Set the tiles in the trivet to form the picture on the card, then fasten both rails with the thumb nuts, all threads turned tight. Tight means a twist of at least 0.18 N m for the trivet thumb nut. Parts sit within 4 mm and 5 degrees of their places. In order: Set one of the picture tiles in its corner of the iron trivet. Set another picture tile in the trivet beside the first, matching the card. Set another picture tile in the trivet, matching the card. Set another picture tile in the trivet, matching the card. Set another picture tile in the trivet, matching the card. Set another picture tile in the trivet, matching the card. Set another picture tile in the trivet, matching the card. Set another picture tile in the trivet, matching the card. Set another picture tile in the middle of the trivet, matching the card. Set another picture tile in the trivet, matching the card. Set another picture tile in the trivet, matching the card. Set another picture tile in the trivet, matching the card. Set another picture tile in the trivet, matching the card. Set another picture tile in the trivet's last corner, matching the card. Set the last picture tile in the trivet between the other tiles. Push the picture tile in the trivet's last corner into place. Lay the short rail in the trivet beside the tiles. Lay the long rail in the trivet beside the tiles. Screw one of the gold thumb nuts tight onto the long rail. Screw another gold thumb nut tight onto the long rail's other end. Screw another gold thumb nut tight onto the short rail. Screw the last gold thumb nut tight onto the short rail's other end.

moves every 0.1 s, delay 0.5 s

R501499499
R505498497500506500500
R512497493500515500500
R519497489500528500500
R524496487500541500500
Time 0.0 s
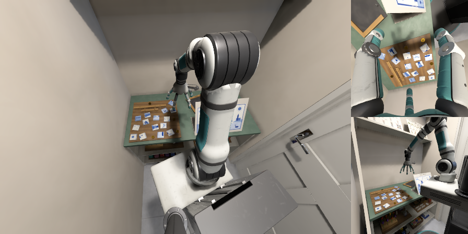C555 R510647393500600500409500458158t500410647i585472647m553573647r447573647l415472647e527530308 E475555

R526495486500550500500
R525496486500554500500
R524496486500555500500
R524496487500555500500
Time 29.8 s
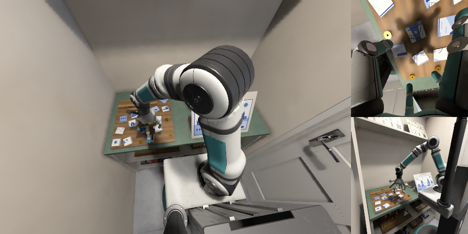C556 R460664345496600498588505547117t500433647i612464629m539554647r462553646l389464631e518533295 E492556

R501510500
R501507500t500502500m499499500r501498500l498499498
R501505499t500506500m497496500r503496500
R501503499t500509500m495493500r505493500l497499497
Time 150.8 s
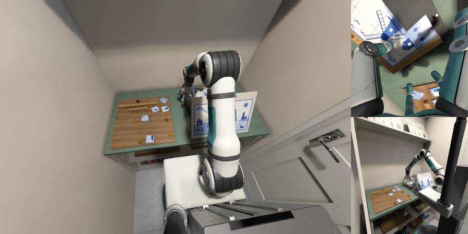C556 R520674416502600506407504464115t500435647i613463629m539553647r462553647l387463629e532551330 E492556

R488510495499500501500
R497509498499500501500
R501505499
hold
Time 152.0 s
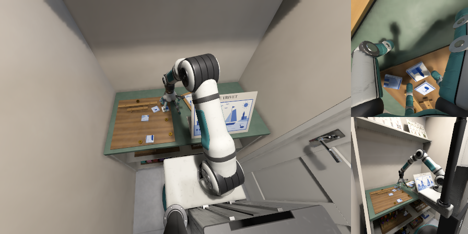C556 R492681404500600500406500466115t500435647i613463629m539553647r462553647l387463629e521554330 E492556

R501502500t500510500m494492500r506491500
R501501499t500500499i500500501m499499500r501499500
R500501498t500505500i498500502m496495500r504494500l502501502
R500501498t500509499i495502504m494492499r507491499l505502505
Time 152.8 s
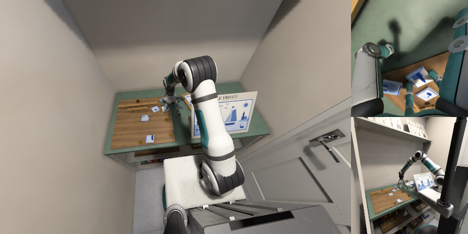C556 R492686405500600500406500466100t500442646i613463629m534546647r465548647l387463629e521557332 E492556

R502498499m498505501r503504501
R501495499m496504501r504504501
R500488499
R501483499m495501500r505502500
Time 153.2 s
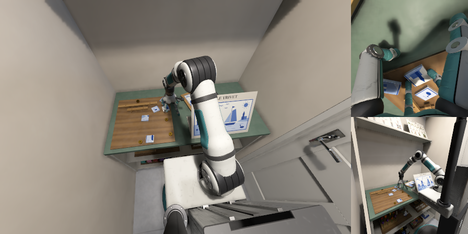C556 R491686404499600500406499466083t500455645i607465634m533539646r466540646l393465634e520557332 E492556

R501487499r505501500
Rm494500499r506500499
Rm494499499r506499499
R501499499r506498499
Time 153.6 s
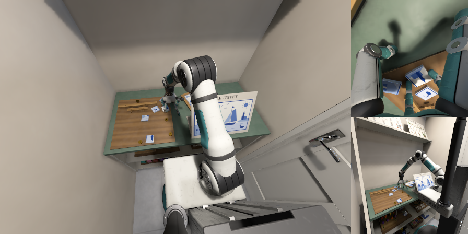C556 R491684404500600500406500466094t500447646i612464630m534545647r466544647l387464629e521556331 E492556

Rm493498500r507498499
Rr507497499
R501498499t500498500m494499500r506499499
R502493500m493499499
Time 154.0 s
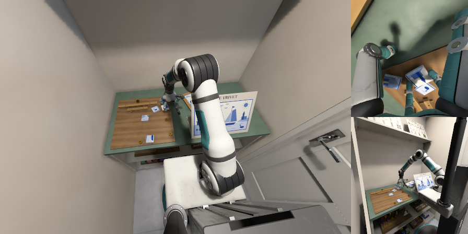C556 R491681404500600500406500466095t500447646i612464630m534545647r467546647l387464629e521554330 E492556

R506487501500501501500
R518485504500505501500
R532487508500510500500
R546490512500515500500r507499500
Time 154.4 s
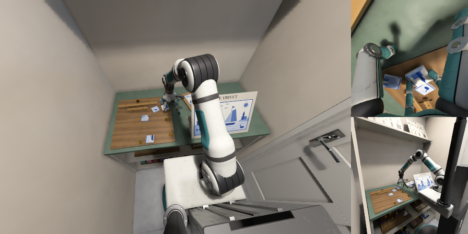C556 R491681404500600500406500466095t500446646i612464630m534545647r467545646l387464629e521554330 E492556

R556493515500519500500m493499500
R560496516500522500500
R560498516500524500500r507498500
R560499516500525500500m492498499
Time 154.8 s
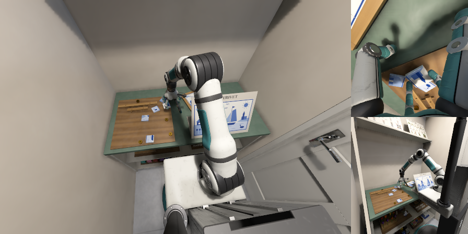C556 R499676406500600500404500473096t500445646i612464630m533545647r466545646l387464629e525551329 E492556

R561499516500526499500r508498499
R561498517500527499500
R560499516500528500500
R560499516500528500500
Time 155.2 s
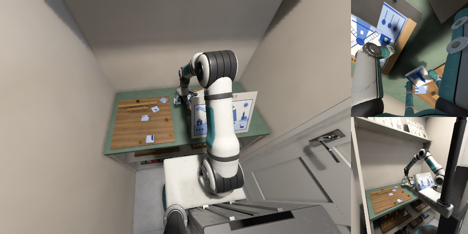C556 R523674413499600500400499506096t500445646i612464630m533545647r467546647l387464629e536551331 E492556

R560500516500527499500
R559500516500526499500
R559501516500524500500m492499499
R558502516501522500500
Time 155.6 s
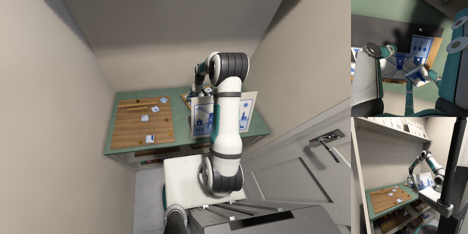C556 R549674421499600500411499545096t500445646i612464630m533545647r467545647l387464629e547555336 E492556

R554504515501519499500m491499499r509498499
R542506511500514499500
R528508507500509500500r509498500
R514508503501505500500
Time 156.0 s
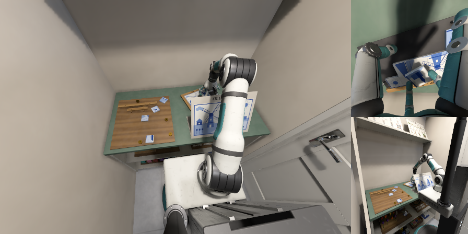C556 R575674429499600499435500576096t500445646i612464630m533545647r467545646l387464629e559564341 E492556

R505508501501503499500
Rr509497499
R499501499m491498500
hold
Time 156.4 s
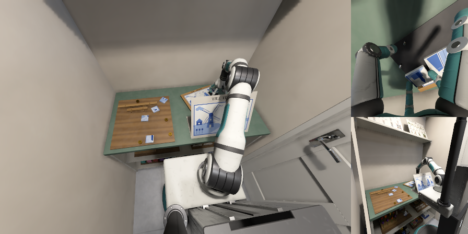C556 R594677434499600499454500589096t500445646i612464630m533545646r467545646l387464629e567574345 E492556

Rr509498499
Rm490498499
Rr509498499
R499499499
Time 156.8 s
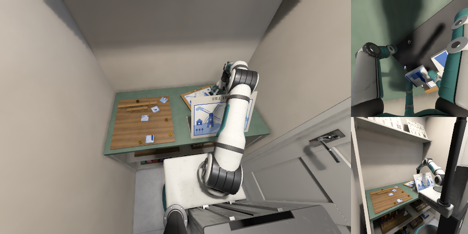C556 R595680435500600500457500590096t500445646i612464630m533545646r467545647l387464629e568576345 E492556

R498499498
Rm490498499r510498499
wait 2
R500503500
R500508500m489498499
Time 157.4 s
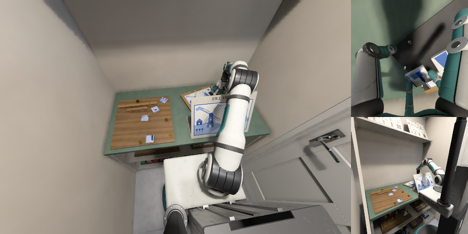C556 R595680434500600500457500590095t500445646i612464630m533545647r467545647l387464629e568575345 E492556

R500510499
R500508499
R500505499
R500503499t500498500m490499499r509500499
Rt500495500m492502499r507503499
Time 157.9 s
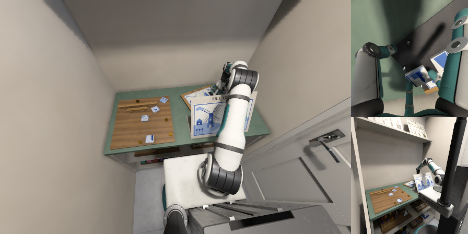C556 R595681435500600500457500590095t500445646i612464630m533545647r467545647l387464629e568576346 E492556

Rt500491500m495506499r504507499
R499498499t500492500m497508499r503509499
Rm498507499r502508500
Rm499506500r501505500
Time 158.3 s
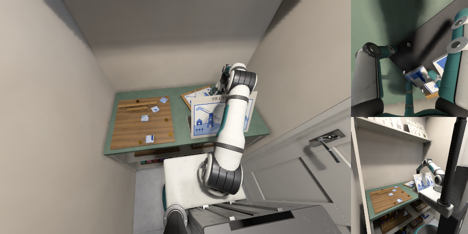C556 R595685435500600500457500590095t500445646i612464630m533545647r467545647l387464629e568578346 E492556

Rt500499500m500505500r501504500
Rr500503500
R500499499
Rm500502500
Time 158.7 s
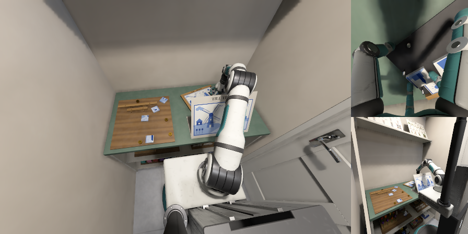C556 R595685434500600500457500590109t500436646i612464630m533551646r466552646l387464629e568578346 E492556

R501498498500500502500r500501500
R503496495497500508500m501501500r499500500
R506495492494500513500m504497500r497498500
R502496493495500510500r497497500
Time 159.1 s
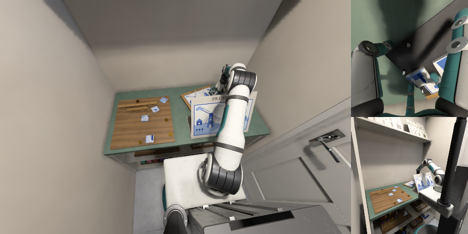C556 R595685435500600500457500590115t500435646i612464630m534556646r465556646l387464629e568578346 E492556

R495498496m503497500
R488498497
R486498497
R486499497
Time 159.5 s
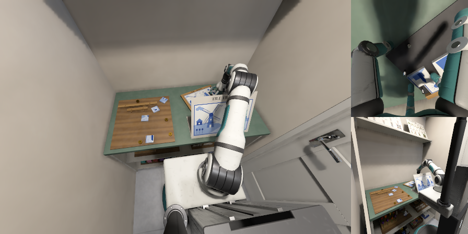C556 R596684433490599495457500590116t500435646i612464630m535556646r464556646l387464629e572581347 E492556

R489499498
R494499498
hold
R499499499
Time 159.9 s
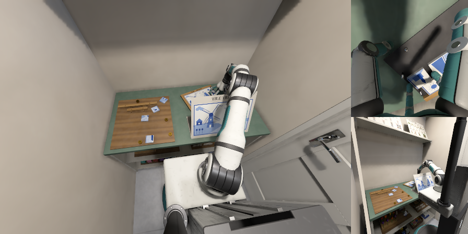C556 R592683431486599494457500590115t500435646i612464630m538554646r462553646l387464629e571580347 E492556

hold
hold
R502499499
R505498500
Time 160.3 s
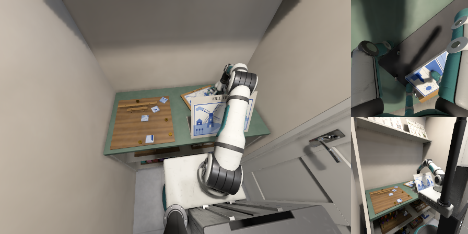C556 R589683431486599494457500590116t500435646i612464630m538554646r461553646l387464629e569579346 E492556

R505495500
R503491499
R502488499
R500486499
R493485498
R484485497500499500500
